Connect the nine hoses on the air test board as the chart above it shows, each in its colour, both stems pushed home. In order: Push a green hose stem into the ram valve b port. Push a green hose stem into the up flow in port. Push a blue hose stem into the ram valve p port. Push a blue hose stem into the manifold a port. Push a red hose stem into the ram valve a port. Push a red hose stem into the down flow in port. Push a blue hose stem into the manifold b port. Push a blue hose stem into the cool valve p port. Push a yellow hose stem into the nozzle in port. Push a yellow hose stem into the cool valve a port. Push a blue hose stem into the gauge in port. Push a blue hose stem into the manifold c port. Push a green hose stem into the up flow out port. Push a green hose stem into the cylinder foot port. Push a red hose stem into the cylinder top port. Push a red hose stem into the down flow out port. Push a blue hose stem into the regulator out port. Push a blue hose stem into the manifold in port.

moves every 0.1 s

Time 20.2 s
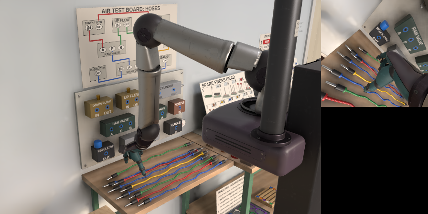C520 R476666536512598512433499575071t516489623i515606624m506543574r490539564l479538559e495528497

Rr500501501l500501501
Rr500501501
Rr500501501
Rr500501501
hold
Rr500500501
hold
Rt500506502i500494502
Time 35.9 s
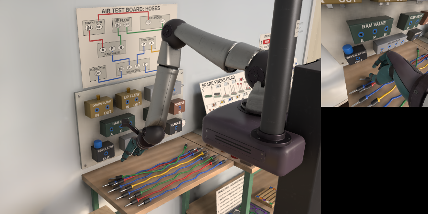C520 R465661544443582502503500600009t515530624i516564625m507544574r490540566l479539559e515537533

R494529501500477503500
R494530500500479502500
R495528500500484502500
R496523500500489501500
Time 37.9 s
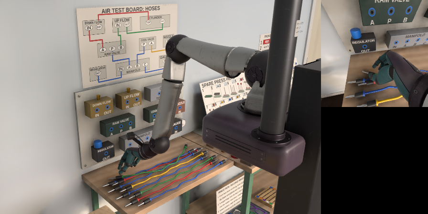C520 R461673543442580485476500597009t515530624i516564625m507544574r490540566l479539559e519549537

R501507503499498502500
R501512504
R501514504499498502500
R501514503
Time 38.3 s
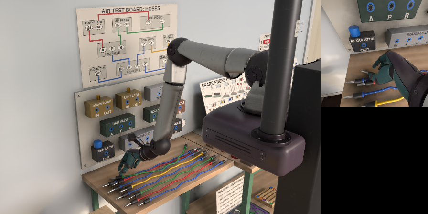C520 R461676544441579484474500596009t515530624i516564625m507544574r490540566l479539559e520553539

R501512503
R502510501
R501507500
R502506499
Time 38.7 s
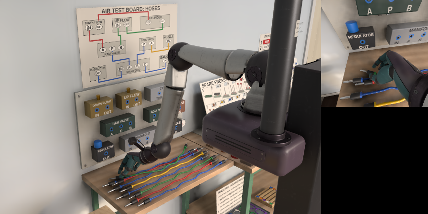C520 R461680545441579483473500596009t515530624i516564625m507544574r490540566l479539559e521556539

R501505499
R501504500
R501502500i500499500
hold
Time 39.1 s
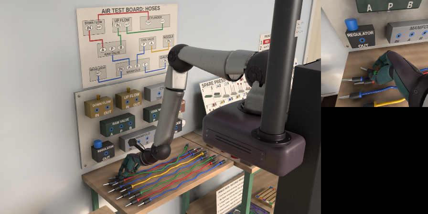C520 R461681545441579483473500596009t516530624i516564625m507544574r490540566l479539559e521558539

Rt499500500
hold
Rt498500501
hold
R501497499t497501500
R500495500
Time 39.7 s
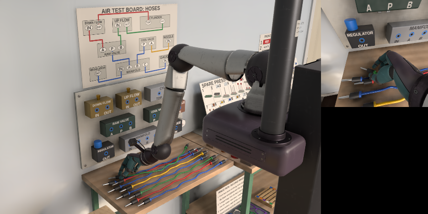C520 R461681545441579483473501596008t516530625i516563625m507544574r490540566l479539559e521557539

R500493502
R499493505t498500500
R500497507t500499500
R500502507t501499500
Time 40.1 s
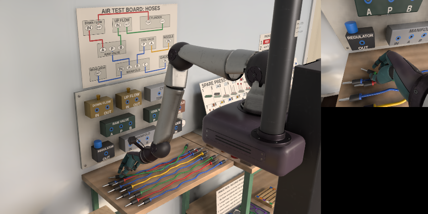C520 R461679546441579483473501596008t514530625i516563625m507544574r490540566l479539559e521556539

R500505504
R501506501t501500500
hold
R501502499
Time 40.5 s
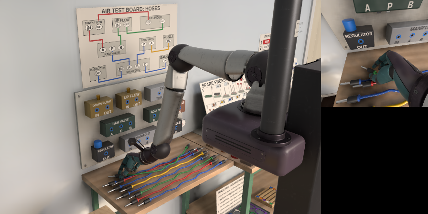C520 R461681547441579483473501596009t515530624i516563625m507544574r490540566l479539559e521558539

hold
hold
hold
Rt500506500i500495500
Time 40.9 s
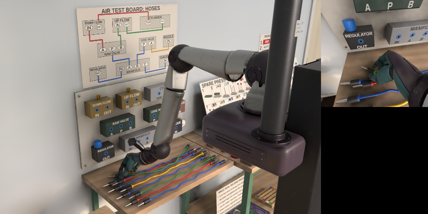C520 R461681547441579483473500596009t515530625i516563625m507544574r490540566l479539559e521558539

hold
Ri500495500
Rt500503499i500497499
Rt501510497i502491497m500500498r500500499l500501499
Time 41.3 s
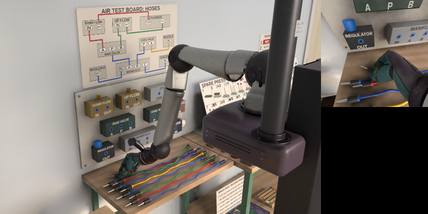C520 R460681547441579483473500596004t515533625i516560626m507544574r490540566l479539559e521558539

Rt501516494i503484494m500500497r500500497l500500497
Rt501514495i502486495m500500497
Rt500508497i501492497m500500497r500500497l501500497
Rt500507498m500500497r500500497l501501498
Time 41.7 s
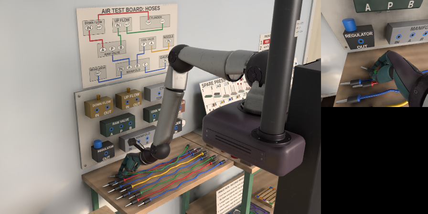C520 R460681547441579483473500596003t515534624i516559625m507544571r490540562l479539556e521558539

Rm500500497l501501498
Rt501508498m500500497r500500497l500500498
hold
Rm500500497r500501497l500500498
hold
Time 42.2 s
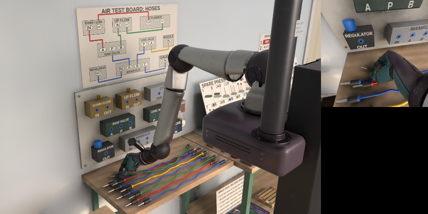C520 R460681547441579483473500596003t515534624i516559625m507544566r490541558l479540553e521558539

Rm500500497l500501499
Rm500500497r500501498l500501499
hold
hold
Rm500501499r499502499l500501499
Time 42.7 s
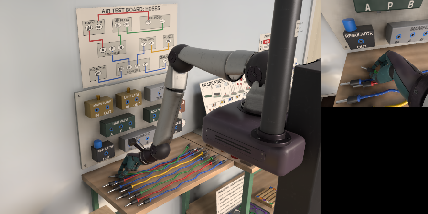C520 R460681547441579483473500596003t515534624i516559625m507544563r490542556l478541552e521558539

hold
hold
hold
hold
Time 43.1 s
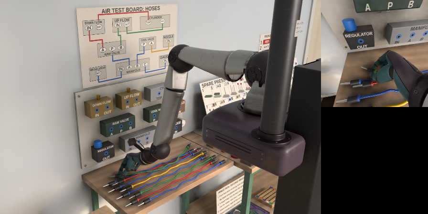C520 R460681547441579483473500596003t515534624i516559625m507545563r490543556l478542551e521558539

R501496499
R502492499
R503484498500499501500
R505476497500498503500
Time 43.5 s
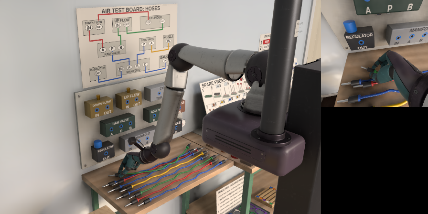C520 R461680547441579483473500596003t515534624i516559625m507545563r490543556l478542551e521556539

R508466495498494506500
R510458494497490509500
R513452493495486512500
R514447492494483514500t502510497i501491497
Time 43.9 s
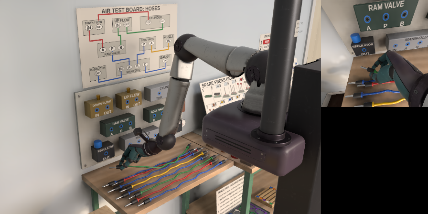C520 R463668545437574476465500594003t515534624i516559625m507545562r490543556l478542551e528548544

R516445492493481516500t502512496i501489496
R516444491492480516500t503514496i502487496
R516444491491480516500t502515495i502485495
R516444491490480515500t502517494i503484494
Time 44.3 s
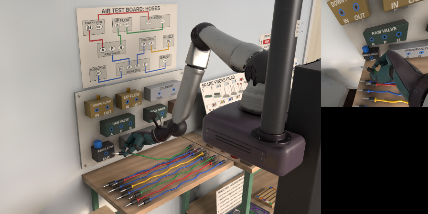C520 R466653542432563461450500587003t516535624i516559625m507545562r490543556l478542551e543539551

R516444491489480515500i503482493
R516445491488480514500
R516451494489482512500
R516458497491487510500
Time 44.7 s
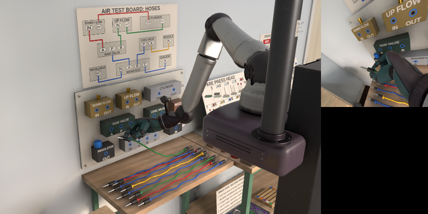C520 R471636539434547441434500575002t515535624i516559625m507545562r490543556l478542551e555531553

R515472502495496505500
R514483505499505501500
R512493507502514498500t502511497i502488496
R510499507504520495500t501506498i501492497
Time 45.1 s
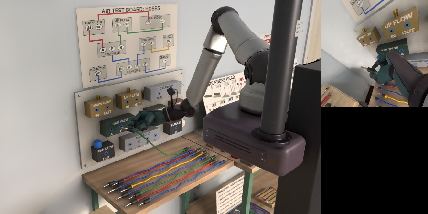C520 R475627540433541438432500573002t515535624i516559625m507545562r490543556l478542551e560526553

R508502506505523494500
R508503506505524492500t501507498
R508504506504524491500i501493498
R508504506504524491500t501509498i501492498
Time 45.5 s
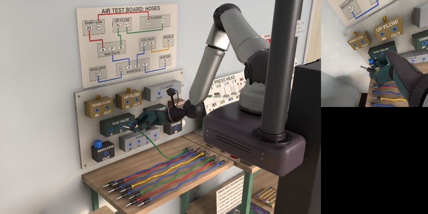C520 R477628543423548458452500588003t515534624i516559625m507545562r490543556l478542551e561524552

R507505506503525491500t502511497i502490497
R507504506503525491500t502512497i502487496
R506504506503525490500t502514496i503485495
R506504506502525490500t502515495i503484494
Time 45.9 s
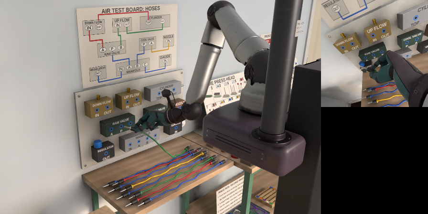C520 R479629546420557480476501597003t516535624i516559625m507545562r490543556l478542551e554521550

R506504506502525490500t502517494i503482493
R505503506501525490500
R505503506500525490500
R504502507499525490500
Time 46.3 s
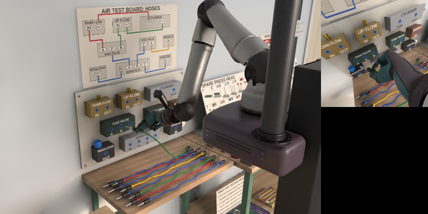C520 R480631549424565501502500600002t516535624i517559625m507545562r490543556l478542551e545520546

R503502507499525490500
R503502507498525490500
R502502507498525490500
R503502507497525491500
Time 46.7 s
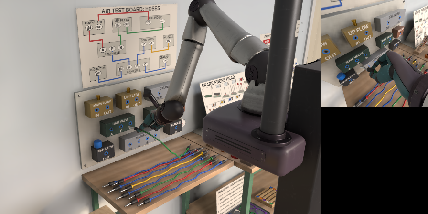C520 R482632552434573519528500596002t515535624i517559625m507545562r490543556l478542551e537518541

R503502507496525491500
R503502507496525491500
R502502506495525492500t503515495i502484494
R502502507495525492500t503517494i502483493
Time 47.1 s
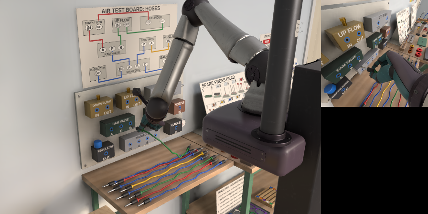C520 R483633555448579532552500585002t515535624i517559625m507545562r490543556l478542551e532518538

R501502507494524493500t503514495i502485494
R500501509494522493500t503512496i502487495
R497501511495517495500t502507498i501493498
R494500513496512496500
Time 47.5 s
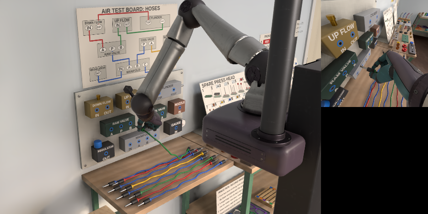C520 R483634558462584538571500571003t516534624i516559625m507545562r490543556l478542551e529519537

R493500513
R493499511t501507498i501492497
Rt499505499i501496499m500500501
Rt499504499i501496499r500500501l500500501
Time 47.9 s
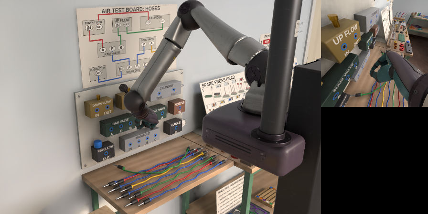C520 R480634562466586538575500566000t517540623i517553623m507545563r490543556l478542551e528521537

Rt498499502i499502502m499499512r500497510l501497509
Rt498500502i499501502
R501500500t499501501i500499501
Rt500504500i501496500
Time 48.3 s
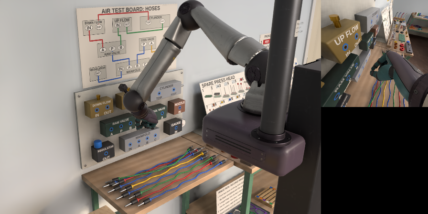C520 R480634562466586538575500566000t515540625i516554626m506544574r490540565l479538559e528521537

Rt500508498i501492498m500500499l500501500
Rt501515495i502486495m500500497r500500497l501501498
Rt501512496i502488496l501500497
R502499499t501508497i501492497m500500498l501500498
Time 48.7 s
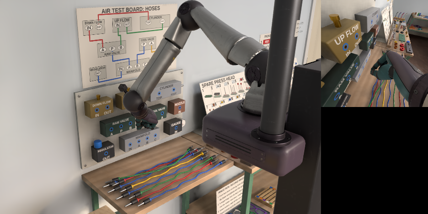C520 R480634562466586538575500566000t515542624i516552626m506544572r490540564l479539558e528521537

R503499497t501502498i501498498m500499500r501500500l501500500
R504499494t500492500i499507500m500500502r500500502l500500502
R502499488t500488500i499512500m500500503
R498499481r500500502
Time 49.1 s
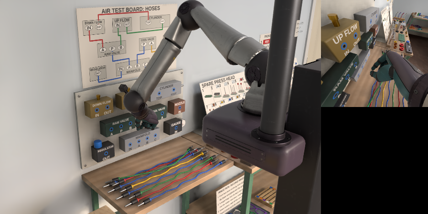C520 R481634561466586538575500566000t515539624i516555625m506544573r490540564l479539558e528521537

R491499473l500500501
R485500468r500500501
R481500466
R480500469
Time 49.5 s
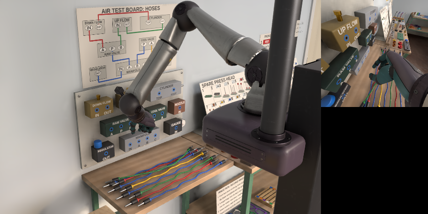C520 R477634552466586538575500566009t515530624i516564626m506544574r490540566l479539560e523522534

R484499474
R488499482
R494499489
hold
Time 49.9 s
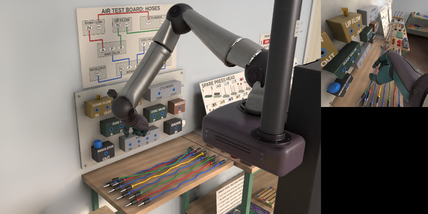C520 R472634545466586538575500566009t515530624i516564626m506544574r490540566l479539560e519523531

hold
hold
hold
R501502500500497500500
R500505499500494501500
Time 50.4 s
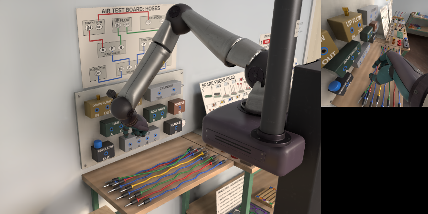C520 R472635545466586538574500567009t515530624i516564626m506544574r490540566l479539560e519523531

R499511499501489501500
R497515498501484501500
R495520498501479501500
R494522498501476502500
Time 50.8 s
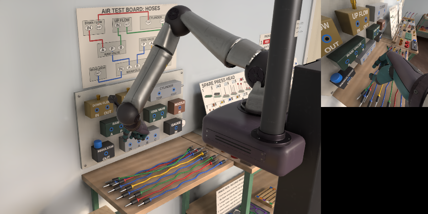C520 R470639544459585532562500579009t515530624i516564626m506544574r490540566l479539560e518525531

R494524498501475502500
R494524497501475502500
R494524497501475502500e501515507
R494524497501474502500
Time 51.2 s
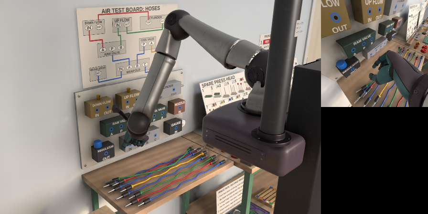C520 R467647543450584521539500592009t515530624i516564626m506544574r490540566l479539560e517528532

R493524498501474502500
R493525497500474502500
R493524498500474502500
R494524498500474503500
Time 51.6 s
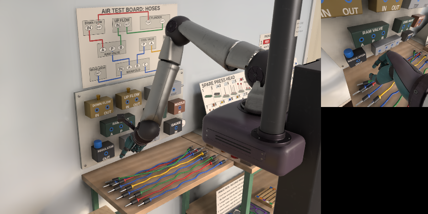C520 R465654542445583509516500599009t515530624i516564626m506544574r490540566l479539560e518533535

R493524498500474503500
R493525498500474503500
R492525498500474502500
R492525497500475502500
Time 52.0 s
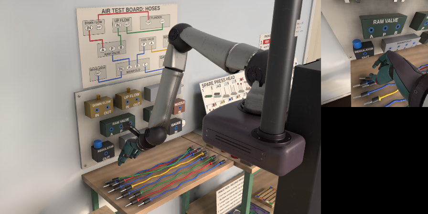C520 R461663541443582491485500599009t515530624i516564626m506544574r490540566l479539560e521540538

R492526498500476502500
R491527497499479502500
R493525497499484501500
R494521498499489501500
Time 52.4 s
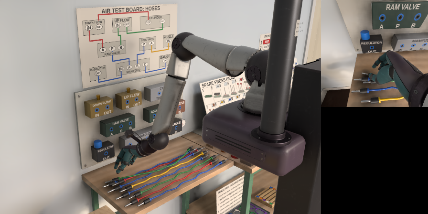C520 R458671539445581478464500593009t515530624i516564626m506544574r490540566l479539560e524548541

R497513498
R499507499
hold
hold
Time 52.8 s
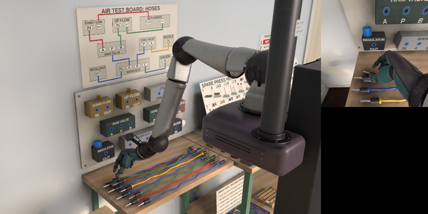C520 R458673539445580476460500592009t515530624i516564626m506544574r490540566l479539560e525551542

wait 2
R499501504500498501500
R498503509500496501500
R496506514500494502500
R496508516500493502500
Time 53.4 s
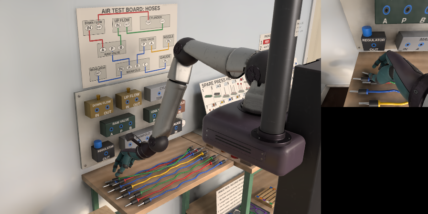C520 R457674540445580475459500591009t515530624i516564626m506544574r490540566l479539560e526553543

R497511513
R499512508
R498509507
R498506507
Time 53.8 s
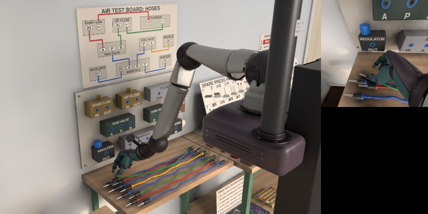C520 R456678544446579472454500589009t515530624i516564626m506544574r490540566l479539560e529557545

R499504505
R500503501
R502503497
R503504494
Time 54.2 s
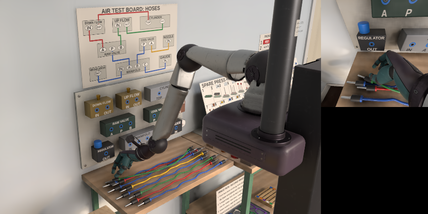C520 R455679545446579472454500589009t515530624i516564626m506544574r490540566l479539560e529559545

R503506495
R503507496
hold
hold
